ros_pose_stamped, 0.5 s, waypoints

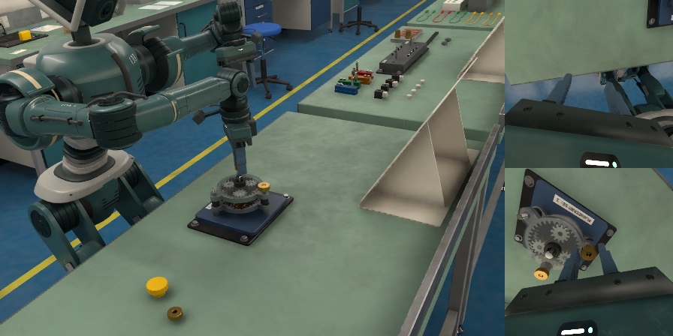R 429 52 97, 1 1 -100, -70 71 0, 34. L 272 326 186, 19 -8 -98, -36 -93 0, 61. Base. Camera 1059 -863 669, -48 74 -46, 85 52 -6
right_pose: {position: {x: 0.4285, y: 0.0522, z: 0.0966}, orientation: {x: -0.378, y: 0.926, z: 0.001, w: 0.008}}
right_gripper: {position: 0.0345}
left_pose: {position: {x: 0.2718, y: 0.3263, z: 0.1864}, orientation: {x: 0.978, y: -0.181, z: 0.102, w: 0.021}}
left_gripper: {position: 0.0613}
base: {forward: 0.0000, left: 0.0000, turn_left: 0.000}

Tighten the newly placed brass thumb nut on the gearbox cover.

right_pose: {position: {x: 0.4284, y: 0.0520, z: 0.0959}, orientation: {x: -0.546, y: 0.838, z: -0.002, w: 0.006}}
right_gripper: {position: 0.0154}
left_pose: {position: {x: 0.2719, y: 0.3265, z: 0.1862}, orientation: {x: 0.978, y: -0.181, z: 0.102, w: 0.021}}
base: {forward: 0.0001, left: 0.0000, turn_left: 0.000}
